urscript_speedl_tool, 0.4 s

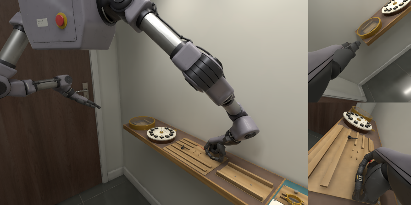R 273 467 683, -13 99 -6, -43 0 90, 8, tips 15 30 109, 22 61 110, 5 43 74, -11 40 66, -27 37 59. L -443 358 1001, 0 100 0, -83 1 -56, 29, tips 56 -104 75, 30 -143 96, 5 -153 102, -20 -145 97, -44 -123 85. Base. Camera 466, 0 28 96, 100 0 0

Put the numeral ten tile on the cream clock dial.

speedl(in_tool([0.000, 0.000, 0.000, 0.00, 0.00, 0.00]), a=5) # right
rq_move(255) # right
set_thumb([0.002, 0.009, -0.007]) # right
set_index([-0.001, -0.012, -0.009]) # right
set_middle([0.000, 0.000, -0.008]) # right
set_ring([0.001, 0.000, -0.007]) # right
set_little([0.000, 0.000, -0.008]) # right
speedl(in_tool([0.000, 0.000, 0.000, 0.00, 0.00, 0.00]), a=5) # left
rq_move(178) # left
set_thumb([0.000, 0.000, 0.000]) # left
set_index([0.000, 0.000, 0.000]) # left
set_middle([0.000, 0.000, 0.000]) # left
set_ring([0.000, 0.000, 0.000]) # left
set_little([0.000, 0.000, 0.000]) # left
set_base([0.000, 0.000, 0.000])
